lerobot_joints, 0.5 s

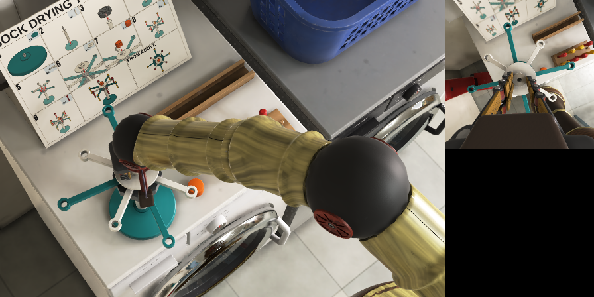R joints -4 10 45 82 -19 32 56, 653 3 264, 23 -15 -96, -60 -80 -2, 31. Torso joints 410. Base. Camera 253 343 1496, 22 -35 -91, -78 -62 5
{"j1.pos": -4.4, "j2.pos": 9.6, "j3.pos": 45.0, "j4.pos": 82.4, "j5.pos": -18.5, "j6.pos": 31.6, "j7.pos": 56.2, "grip.pos": 24, "t1.pos": 409.6, "forward.pos": 0.0, "left.pos": 0.0, "turn_left.pos": 0.0}

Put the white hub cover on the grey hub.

{"j1.pos": -4.4, "j2.pos": 10.6, "j3.pos": 45.8, "j4.pos": 82.0, "j5.pos": -19.4, "j6.pos": 30.2, "j7.pos": 57.1, "grip.pos": 35, "t1.pos": 409.6, "forward.pos": 0.2, "left.pos": 0.0, "turn_left.pos": 0.0}
